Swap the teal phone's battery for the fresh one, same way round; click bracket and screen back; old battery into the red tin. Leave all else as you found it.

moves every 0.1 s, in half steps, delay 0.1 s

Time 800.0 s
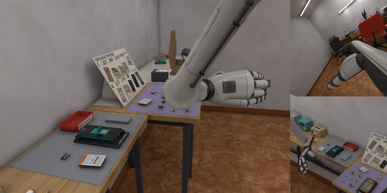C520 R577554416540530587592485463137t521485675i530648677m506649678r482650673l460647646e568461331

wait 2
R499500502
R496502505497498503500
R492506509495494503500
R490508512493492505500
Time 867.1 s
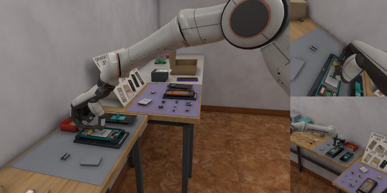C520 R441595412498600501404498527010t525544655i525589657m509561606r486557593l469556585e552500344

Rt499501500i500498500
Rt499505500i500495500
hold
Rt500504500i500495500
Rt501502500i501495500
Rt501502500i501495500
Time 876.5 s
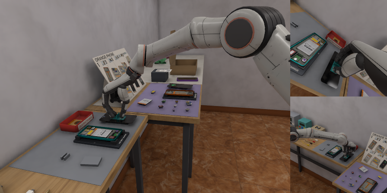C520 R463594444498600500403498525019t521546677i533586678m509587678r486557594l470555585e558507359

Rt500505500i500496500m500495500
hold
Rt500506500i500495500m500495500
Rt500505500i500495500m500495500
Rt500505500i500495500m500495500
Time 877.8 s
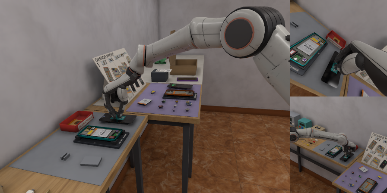C520 R463594444498600500403498525000t522558676i533576677m509575677r486557590l470555581e558507359

R501492498i498488496r500501496
R501480498r500501496l501501497
R499468494r500501496l500501497
R497462485
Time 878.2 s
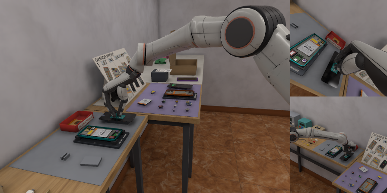C520 R463592444498600501403498525000t522557676i534575678m509575677r486558585l470557577e558507359

R489464466t502525490r500501496l500501497
R480468442500502500500
R474476424
R471484412r499502498l500501498
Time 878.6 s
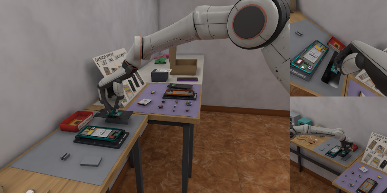C520 R459585434498600500403498526000t522557676i534575678m509575677r486559581l469558574e559502354

R472492410
R473500413498502499500
R474506424
R480512440
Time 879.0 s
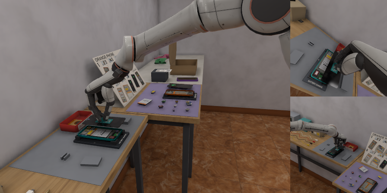C520 R453584415498600501404498527000t522557676i534575678m509575677r486560580l469559572e560495343

R491514464
R495514483
R500508497
hold
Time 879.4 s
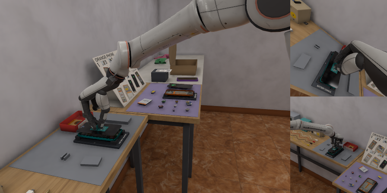C520 R450587409499600501404498527000t522557676i534575678m509575677r486560580l469559572e560493339

R503500500
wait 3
R503498500
R503500500502502501500
R506504499
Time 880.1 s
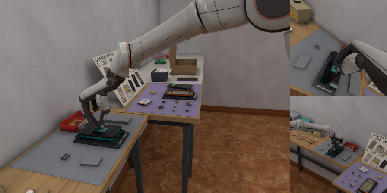C520 R451588409498600500404498527000t522557676i534575678m509575677r486560580l469559572e560494339

R504504498500502500500
R503504500
R503504500
R503506500
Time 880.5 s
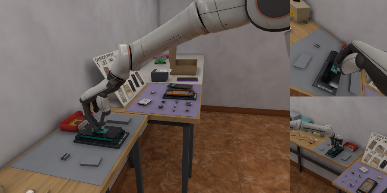C520 R451589409498600500404498528000t522557676i534575678m509575677r486560580l469559572e560493339

R503506500
R503508497
R503510497
R501514498t502524491i497488495r500501499
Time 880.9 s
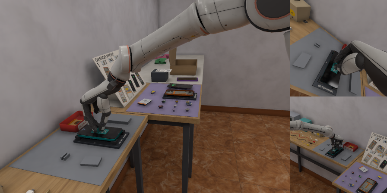C520 R451590409498600501404498528000t521557676i534575678m509575677r486560580l469559572e560493339

R501518498
R504522498
R504524498
R503526497t503525490i497489495
hold
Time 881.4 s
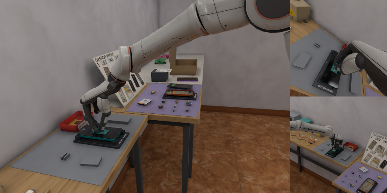C520 R451590409498600501404498528000t521557676i534575677m509575677r486561579l469559572e559494340

hold
R503516497
R503506497
R503498497
R503492497
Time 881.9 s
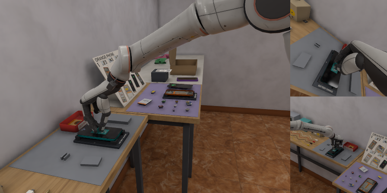C520 R451590409499600500404498528000t521558676i533575677m509576677r486561579l469559572e559494340

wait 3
Rt501513496i499494498m500494497
R503494497t500499500i500499500m500499500
Ri500501500m500501500
R503492497t500498500i500501500m500501500
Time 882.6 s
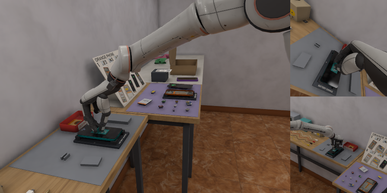C520 R451590409498600501404498528000t521557676i534576678m509576678r486561579l469559572e560493339

R503480497i500502499m500502499
R504462498t500498499i500502499m500502499
R509436495505500507500t500491500i500509499m500509499r500498505l501498505
R520418488510500513500t500486501i500514501m500514501l500498504
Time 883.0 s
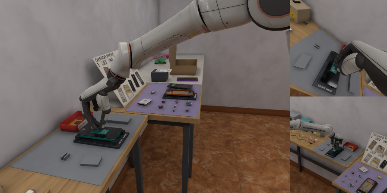C520 R451586408498600500404498528003t521555676i534578677m509579677r486561579l469559572e561493338

R540416473512500517500r500498510l501497508
R556422460514500521500r500498507l500499505
R568430452517500524500t500497500r500500505
R573440448516500521500r500500503l501500502
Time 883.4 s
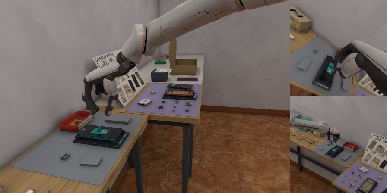C520 R458568404484598510405482527029t521542677i534592678m509592678r486558589l469556579e575483326

R572452450513500519500r500500503l501500502
R565464455512500517500l501500502
R548476467508500512500r500499502l500500503
R528486479503498505500
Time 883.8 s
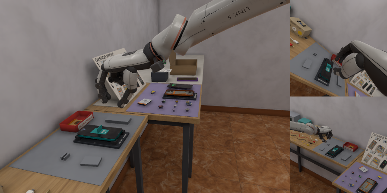C520 R472556394468592522410463525031t521541677i534592678m509593678r486558592l470556582e595478307

R513496490r500500501
hold
hold
R500500500500500500500
